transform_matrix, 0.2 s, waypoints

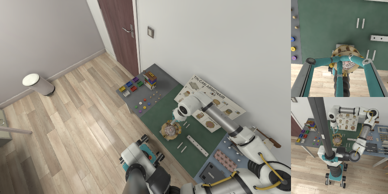R 392 44 1011, 1 1 -100, -44 -90 -1, 0, tips 0 -3 199, 4 4 200, -5 4 200. Base. Camera 111 42 1773, 30 33 -89, 74 -68 0
matrix: 0.898 -0.440 0.005 0.392 -0.440 -0.898 0.009 0.044 0.000 -0.011 -1.000 1.011; gripper: 0.000; thumb: 0.000 -0.003 0.199; index: 0.004 0.004 0.200; middle: -0.005 0.004 0.200
base: 0.000 0.000 0.000

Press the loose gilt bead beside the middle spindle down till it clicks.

matrix: 0.899 -0.439 0.001 0.393 -0.439 -0.899 0.003 0.045 0.000 -0.004 -1.000 1.012; thumb: 0.000 0.000 0.197; index: -0.002 -0.001 0.197; middle: -0.001 0.001 0.197
